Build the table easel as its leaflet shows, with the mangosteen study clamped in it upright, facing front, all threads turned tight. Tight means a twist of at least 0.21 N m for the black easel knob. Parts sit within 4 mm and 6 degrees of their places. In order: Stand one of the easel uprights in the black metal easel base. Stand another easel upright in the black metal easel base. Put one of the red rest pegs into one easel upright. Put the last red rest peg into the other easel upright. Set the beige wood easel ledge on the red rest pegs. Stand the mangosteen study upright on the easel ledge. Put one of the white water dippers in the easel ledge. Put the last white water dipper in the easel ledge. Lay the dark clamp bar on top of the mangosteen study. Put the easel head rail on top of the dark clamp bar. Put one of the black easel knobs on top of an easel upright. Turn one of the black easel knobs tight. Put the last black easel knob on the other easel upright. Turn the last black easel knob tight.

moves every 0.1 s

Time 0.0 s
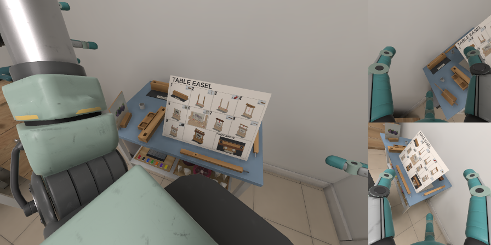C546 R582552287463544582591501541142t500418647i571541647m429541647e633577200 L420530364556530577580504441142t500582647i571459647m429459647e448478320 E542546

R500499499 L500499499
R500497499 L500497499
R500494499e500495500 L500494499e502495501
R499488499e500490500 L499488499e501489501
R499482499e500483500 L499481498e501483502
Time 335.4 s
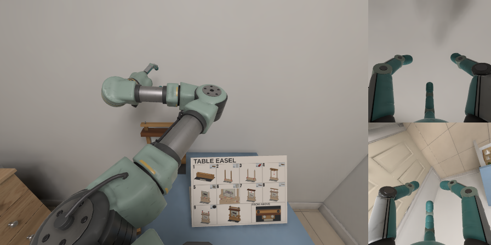C531 R653574229547587512459510591051t500467646i529516647m471517646e621538153 L464536408526506596404516525082t500555647i540477647m460477647e517539345 E548531

Lt500491500i490506500m510506500
Lt500491500i489506500m511506500
Lt500488500i490506500m510506500e499520505
Lt500488500i495503500m505503500e496535509
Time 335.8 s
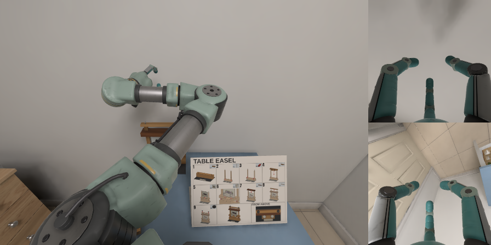C531 R653574229547587512459510591051t500467646i529516647m471517646e621538154 L464536408526506596405516525056t500543647i528484647m472484647e517540345 E548531

L498499500t500487500i496502500m504502500e494548512
Lt500497499i497501499m503501499e489549512
Re501500502 Lt500491497i486508495m514508495e485551512
Lt500495500i499501500m501501500e481552511
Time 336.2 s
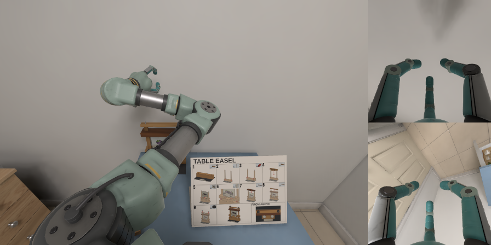C531 R653574229547588512459510591051t500467646i529516647m471517646e621538153 L464536408526506596404516525040t500533646i522487646m478487646e514555349 E548531

Lt500492498i493504497m507504497e478554510
Lt500485496i486508493m514508493e473554509
Lt500500501i504497501m496497501e467554508
Le459555507
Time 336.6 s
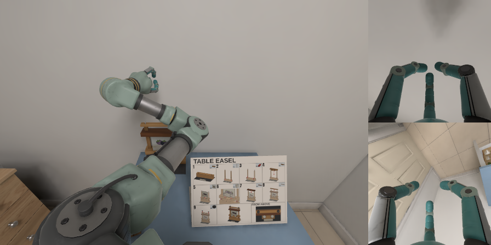C531 R653574229547588512459510591051t500467646i529516647m471517646e621538153 L464536408526506596404515525015t500520644i511493642m488493642e505572353 E548531

Le453555505
Li506497502m494497502e446553503
Le439549500
L498499498e433544497
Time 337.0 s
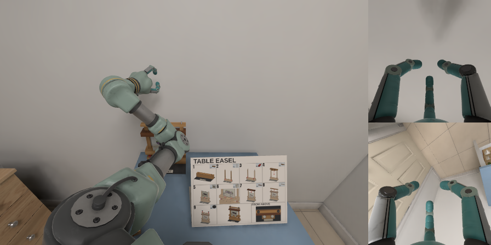C531 R653574229547587512459510591051t500467646i529516647m471517646e621538153 L464536408526506596404515525038t500527647i523486646m477486646e488589354 E548531

Le429537494
Le428530491
Le442520492
L500499499
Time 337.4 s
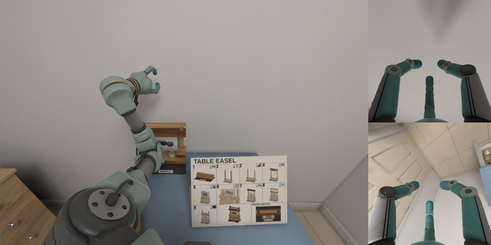C531 R653574229547587512459510591051t500467646i529516647m471517646e621538153 L464536408526506596404516525038t500527647i523487646m477487646e464601352 E548531

hold
hold
hold
hold
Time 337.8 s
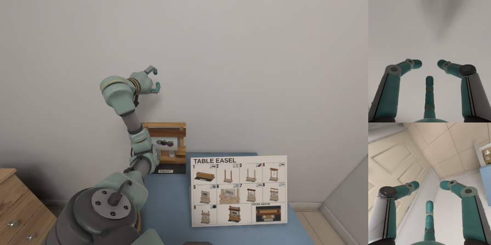C531 R653574229547588512459510591051t500467646i529516647m471517646e621538154 L464536408526506596404516525038t500527647i523487646m477487646e461601351 E548531

hold
L503499497498502499500
L511501497496503499500
L523503495492507498500
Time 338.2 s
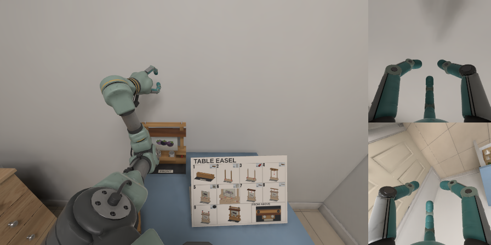C531 R653574229547587512459510591051t500467646i529516647m471517646e622538154 L466537408528507596405517526038t500527647i523487646m477487646e461601352 E548531

L534505494489510498500
L543506492486512497500
L547507492484513497500
L547507490482513496500e473480505
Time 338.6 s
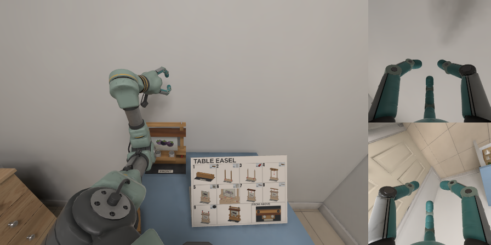C531 R653574229547587512459510591051t500467646i529516647m471517646e621538154 L480539406540520590409524535039t500527647i523487646m477487646e457597353 E548531

L545506489481512496500e468475505
L542506487480511497500e469470506
L540505487479510497500e477466507
L538503486478508498500e481462508
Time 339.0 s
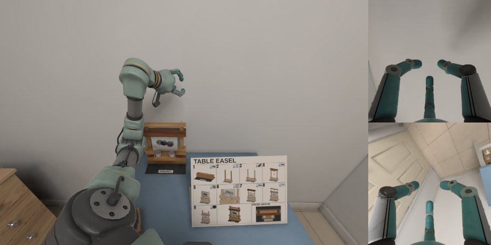C531 R653574229547587512459510591051t500467646i529516647m471517646e622538154 L495542402552537577415536539039t500527647i523487646m477487646e447588355 E548531

L536501485477506499500e488459509
L532500485477503500500
L529499484478501501500
L526498485478498501500
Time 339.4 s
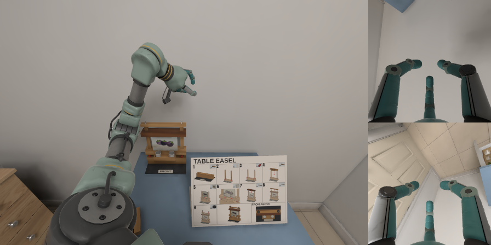C531 R653574229547587511459510591051t500467646i529516647m471517646e621538154 L507544397555556562417546531039t500527647i523487646m477487646e442573358 E548531

L525498485479497502500
L523498486479495503500
L521499486480493503500
L519499487480491504500
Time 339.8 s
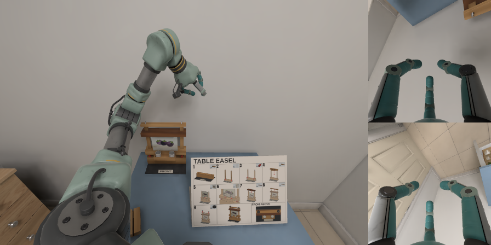C531 R653574229547587511459510591051t500467646i529516647m471517646e621538154 L516544392550572549414550514039t500527647i523487646m477487646e446559360 E548531

L518501487481489504500
L516502488482488505500
L514504489483487505500e512468499
L512505490484486505500e511469498
